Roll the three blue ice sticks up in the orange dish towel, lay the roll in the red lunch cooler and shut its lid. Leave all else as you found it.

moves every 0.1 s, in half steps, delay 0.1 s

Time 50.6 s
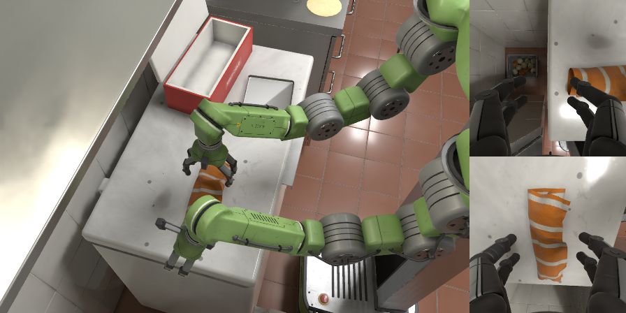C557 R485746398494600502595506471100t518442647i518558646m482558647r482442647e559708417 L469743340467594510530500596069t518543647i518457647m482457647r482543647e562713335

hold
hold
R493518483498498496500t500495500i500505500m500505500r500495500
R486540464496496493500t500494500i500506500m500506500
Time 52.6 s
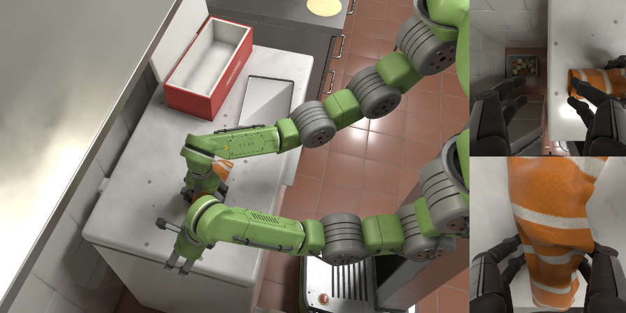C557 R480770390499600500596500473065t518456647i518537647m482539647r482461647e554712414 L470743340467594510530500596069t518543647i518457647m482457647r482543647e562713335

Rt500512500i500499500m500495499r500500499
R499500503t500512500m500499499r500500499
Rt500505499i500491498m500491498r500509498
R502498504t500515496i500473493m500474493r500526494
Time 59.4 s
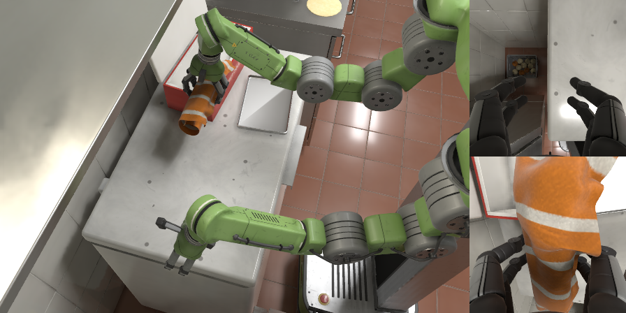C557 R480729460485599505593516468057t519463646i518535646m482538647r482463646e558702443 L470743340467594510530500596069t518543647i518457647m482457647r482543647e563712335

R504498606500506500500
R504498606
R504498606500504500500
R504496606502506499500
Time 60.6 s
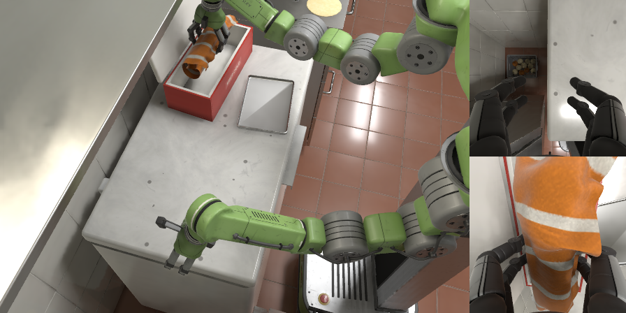C557 R481731513487599505591514461057t519463646i518535646m482538647r482463646e553691471 L470743340467594510530500596069t518543647i518457647m482457647r482543647e563712335

hold
hold
hold
hold
R503516496498502496500
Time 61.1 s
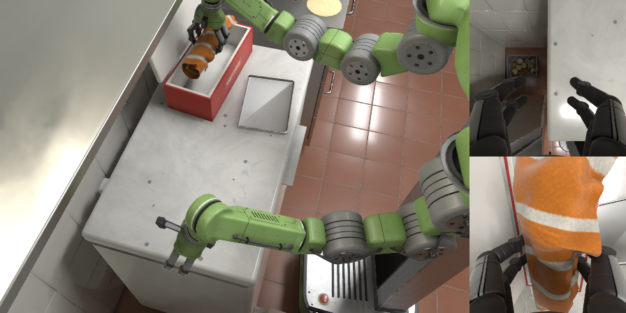C557 R481731513487599505591514461057t519463646i518535646m482538647r482463646e553691471 L470743340467594510530500596069t518543647i518457647m482457647r482543647e563712335

R501542497498502492500
R501560497497500490500
R502568499497500490500
R502568499497500495500
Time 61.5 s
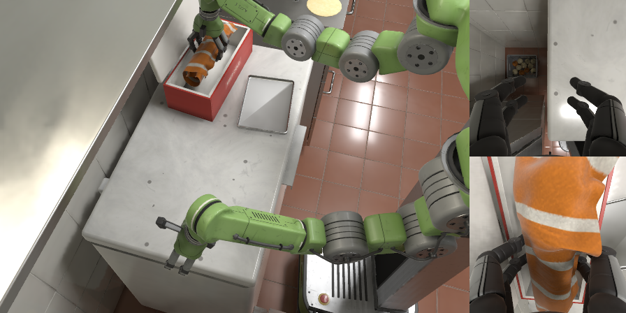C557 R481741513493600503592508461057t519463646i518535646m482538647r482463646e551691472 L470743340467594510530500596069t518543647i518457647m482457647r482543647e563712335

R503564496499500498500
R504560498
R504556498
R503542496
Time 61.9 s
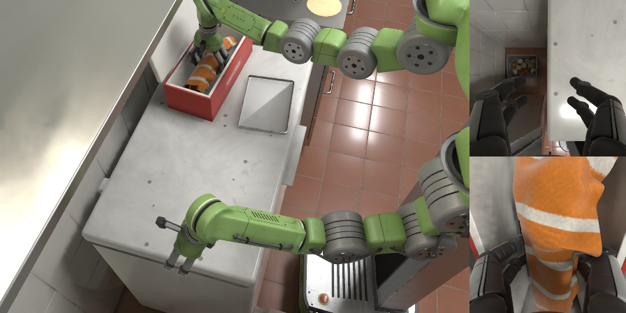C557 R480756513495600502592505460057t519463646i518535646m482538647r482463646e550694472 L470743340467594510530500596069t518543647i518457647m482457647r482543647e563712335

R503530496
R504524498
R504522498t500528492i500458484
R504510498t500520495i500468491m500467490r500532491
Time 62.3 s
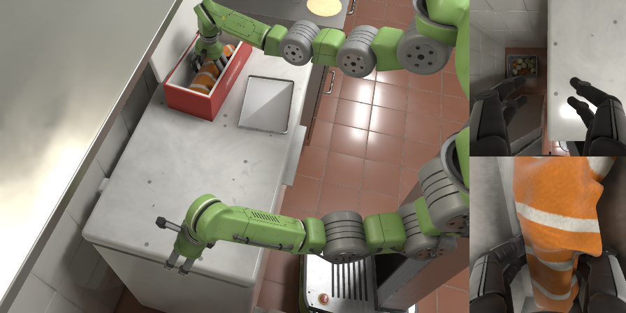C557 R480764513495600502592505460057t519463646i518535646m482538647r482463646e550696472 L470743340467594510530500596069t518543647i518457647m482457647r482543647e563712335

Rt500504499i500491499m500489498r500510499
Rt500493500i500508501m500506500r500494500
R504496495t500492500i500511500m500508500r500492500
Rt500491500i500512500m500510500r500491500
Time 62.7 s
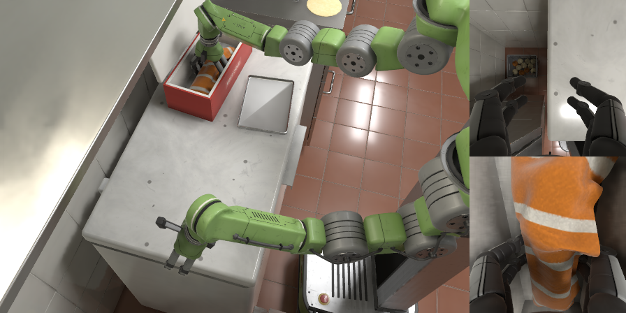C557 R480765513495600502592506460062t519460646i518538647m482539647r482461647e550696472 L470743340467594510530500596069t518543647i518457647m482457647r482543647e563712335

Rt500496500i500507500m500506500r500494500
Ri500502500m500502500r500498500
Rt500501500
Ri500499500m500499500r500501500
hold
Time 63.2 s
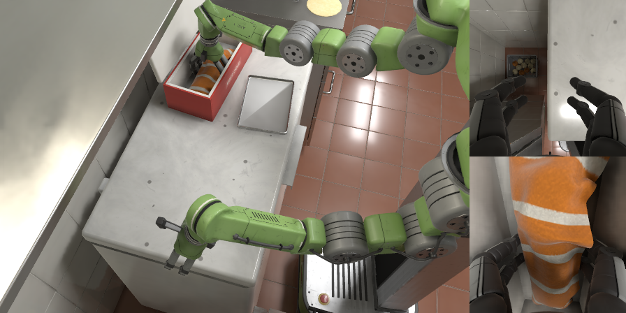C557 R480765513495600502592506460076t519454646i518546647m482546647r482454647e550696472 L470743340467594510530500596069t518543647i518457647m482457647r482543647e563712335

hold
hold
hold
R504496495
R503496494
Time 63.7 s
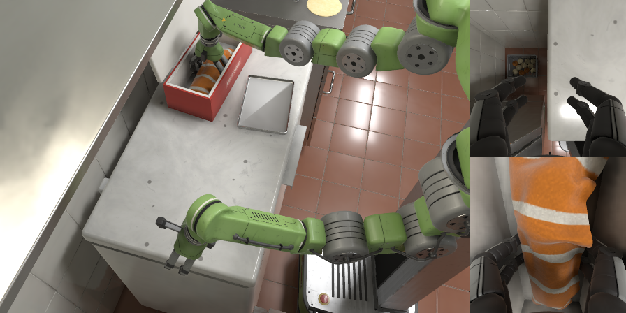C557 R480765513495600502592506460076t519454646i518546647m482546647r482454647e550696472 L470743340467594510530500596069t518543647i518457647m482457647r482543647e563712335

hold
hold
hold
R504474498
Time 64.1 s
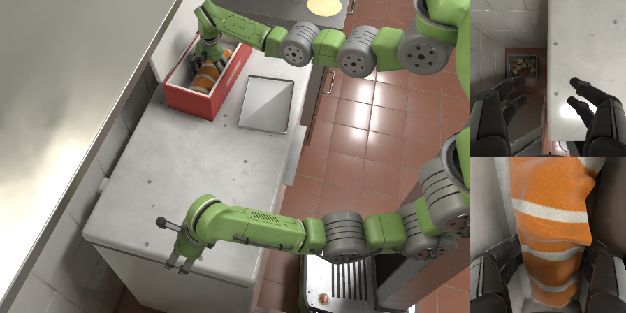C557 R480765513495600502592506460076t519454646i518546647m482546647r482454647e550697472 L470743340467594510530500596069t518543647i518457647m482457647r482543647e563712335

R504450498
R504436498
R505430497
R505420497
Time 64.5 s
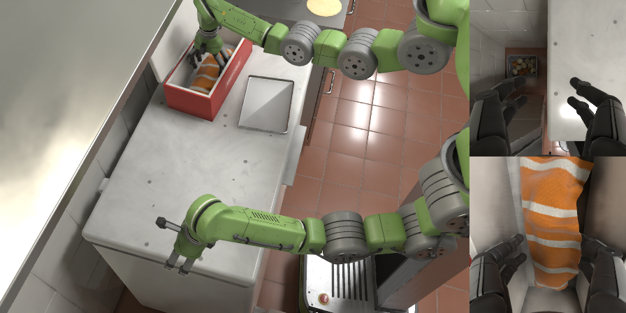C557 R480755513495600503592506460076t519454646i518546647m482546647r482454647e551696472 L470743340467594510530500596069t518543647i518457647m482457647r482543647e563712335

R503412496500500500500
R500408496503500505500
R498410492504500512500
R495420487508500520500
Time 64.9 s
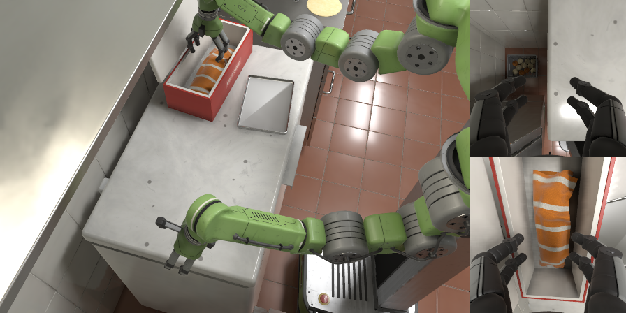C557 R480736512491600504591510461076t519454646i518546647m482546647r482454647e551691471 L470743340467594510530500596069t518543647i518457647m482457647r482543647e563712335

R494430485512500528500
R494442485513500529500
R495450487510500524500
R498472492505500513500
